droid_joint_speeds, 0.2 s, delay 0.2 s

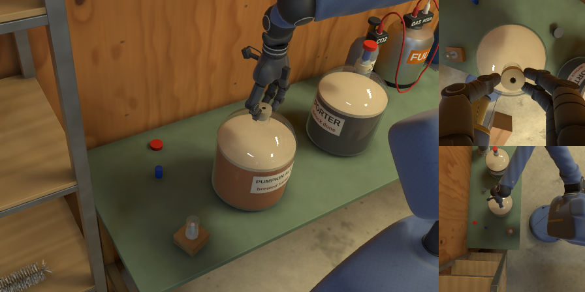R joints 138 22 -118 114 -66 36 -119, 645 -41 1013, 1 -2 -100, 46 -89 3, 39, tips 0 -32 176, 15 30 178, -15 29 178. Torso joints 487. Camera -181 530 1844, 62 -34 -71, -40 -91 9

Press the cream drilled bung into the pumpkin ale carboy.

[0.00, 0.00, 0.00, 0.00, 0.00, 0.00, 0.00, 0.56, 0.000, -0.027, 0.005, 0.000, 0.026, 0.000, 0.000, 0.026, 0.000, 0.000]
